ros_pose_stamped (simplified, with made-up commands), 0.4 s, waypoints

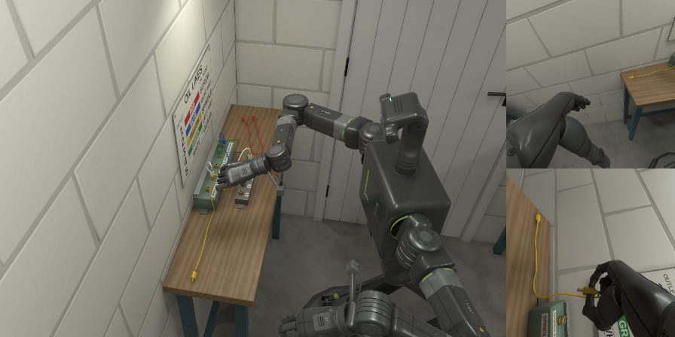R 541 -170 162, 62 -37 -69, 73 59 34, 2, tips 17 35 106, 21 58 107, 7 46 62, -10 43 55, -22 42 50. L 347 402 256, 0 -35 -94, -100 0 0, 96, tips 15 12 123, 21 -106 124, 4 -106 125, -13 -107 122, -28 -104 102. Base. Camera 522 955 1296, -6 -73 -69, -100 8 0
right_pose: {position: {x: 0.5406, y: -0.1700, z: 0.1622}, orientation: {x: 0.453, y: 0.800, z: -0.011, w: 0.394}}
right_gripper: {position: 0.0016}
right_thumb: {thumb_x: 0.0171, thumb_y: 0.0351, thumb_z: 0.1060}
right_index: {index_x: 0.0211, index_y: 0.0579, index_z: 0.1070}
right_middle: {middle_x: 0.0067, middle_y: 0.0456, middle_z: 0.0616}
right_ring: {ring_x: -0.0101, ring_y: 0.0433, ring_z: 0.0553}
right_little: {little_x: -0.0223, little_y: 0.0422, little_z: 0.0501}
left_pose: {position: {x: 0.3469, y: 0.4023, z: 0.2563}, orientation: {x: 0.695, y: -0.697, z: 0.124, w: 0.124}}
left_gripper: {position: 0.0960}
left_thumb: {thumb_x: 0.0151, thumb_y: 0.0120, thumb_z: 0.1231}
left_index: {index_x: 0.0211, index_y: -0.1057, index_z: 0.1242}
left_middle: {middle_x: 0.0040, middle_y: -0.1062, middle_z: 0.1253}
left_ring: {ring_x: -0.0125, ring_y: -0.1069, ring_z: 0.1215}
left_little: {little_x: -0.0281, little_y: -0.1044, little_z: 0.1022}
base: {forward: 0.0000, left: 0.0000, turn_left: 0.000}

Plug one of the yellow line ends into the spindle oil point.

right_pose: {position: {x: 0.5806, y: -0.2397, z: 0.1609}, orientation: {x: 0.224, y: 0.812, z: -0.076, w: 0.533}}
right_gripper: {position: 0.0000}
right_thumb: {thumb_x: 0.0207, thumb_y: 0.0530, thumb_z: 0.0953}
right_index: {index_x: 0.0217, index_y: 0.0429, index_z: 0.0981}
right_middle: {middle_x: 0.0067, middle_y: 0.0456, middle_z: 0.0626}
right_ring: {ring_x: -0.0102, ring_y: 0.0434, ring_z: 0.0551}
right_little: {little_x: -0.0212, little_y: 0.0414, little_z: 0.0503}
left_pose: {position: {x: 0.3463, y: 0.4019, z: 0.2567}, orientation: {x: 0.695, y: -0.697, z: 0.123, w: 0.124}}
base: {forward: 0.0000, left: -0.0001, turn_left: 0.000}
